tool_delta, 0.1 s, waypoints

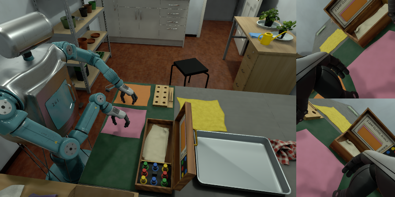R -162 842 735, 0 100 0, 99 0 -13, 46, tips 15 16 125, 21 77 125, 4 77 126. L -130 841 930, 0 100 0, -99 0 13, 46, tips 15 -17 124, 21 -77 126, 4 -77 125. Base. Camera 927, 0 66 75, 100 0 0

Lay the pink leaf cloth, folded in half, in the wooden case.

R500500501500500500499t500500500i500500500m500500500 L500499501501500500501t500500500i500500500m500500500 B500500500
